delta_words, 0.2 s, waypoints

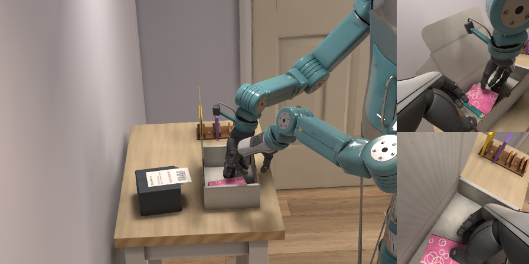R 42 935 1578, -27 77 -58, -1 59 80, 25, tips 15 27 124, 21 67 125, 4 67 125. L 106 860 1470, 6 94 33, 98 0 -19, 30, tips 15 -25 125, 21 -69 125, 4 -69 125. Base. Camera 1798, -2 45 89, 100 4 0

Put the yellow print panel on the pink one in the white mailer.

R right 1 down 3 away 18 tipaway 4 ccw 1t500500500m501501500 L right 0 close 1t500500500i500500500m500500500 B500500500
